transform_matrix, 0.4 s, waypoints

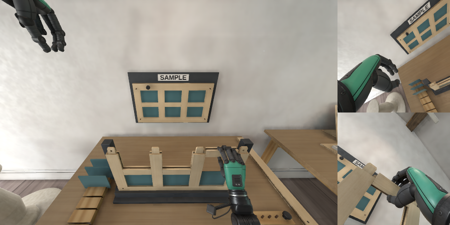R 448 -227 1094, 99 -1 -11, 11 3 99, 33, tips 14 21 124, 21 69 125, 4 70 125, -13 70 121, -27 67 109. L 445 315 1503, 5 3 -100, -100 -2 -5, 18, tips 15 -30 124, 24 -63 125, 7 -63 126, -10 -40 66, -21 -39 60. Base. Head 0 28. Camera 96 0 1491, 88 0 -48, 0 -100 0
right matrix: 0.009 0.112 0.994 0.448 0.999 0.032 -0.012 -0.227 -0.033 0.993 -0.112 1.094; gripper: 0.033; thumb: 0.014 0.021 0.124; index: 0.021 0.069 0.125; middle: 0.004 0.070 0.125; ring: -0.013 0.070 0.121; little: -0.027 0.067 0.109
left matrix: 0.026 -0.998 0.053 0.445 -0.999 -0.024 0.026 0.315 -0.025 -0.054 -0.998 1.503; gripper: 0.018; thumb: 0.015 -0.030 0.124; index: 0.024 -0.063 0.125; middle: 0.007 -0.063 0.126; ring: -0.010 -0.040 0.066; little: -0.021 -0.039 0.060
base: 0.000 0.000 0.000
head: 0.000 0.488

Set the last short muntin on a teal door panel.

right matrix: 0.008 0.134 0.991 0.448 0.999 0.031 -0.012 -0.227 -0.033 0.990 -0.134 1.081; gripper: 0.018; thumb: 0.015 0.048 0.116; index: 0.021 0.055 0.121; middle: 0.004 0.063 0.123; ring: -0.012 0.065 0.120
left matrix: 0.026 -0.998 0.053 0.445 -0.999 -0.024 0.027 0.315 -0.025 -0.054 -0.998 1.504; middle: 0.007 -0.064 0.125; ring: -0.010 -0.040 0.065; little: -0.021 -0.039 0.059
